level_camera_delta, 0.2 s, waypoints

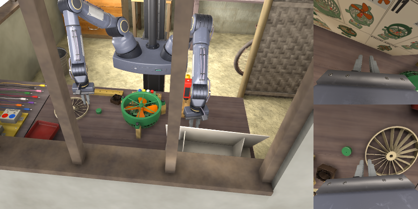R -380 1029 1123, 0 100 0, -100 1 -8, 11. L 199 993 912, 0 100 0, -99 0 -16, 20. Base. Camera 1085, 1 68 73, 100 -1 0

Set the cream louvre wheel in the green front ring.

R500508500500500500500 L500500500 B500500500
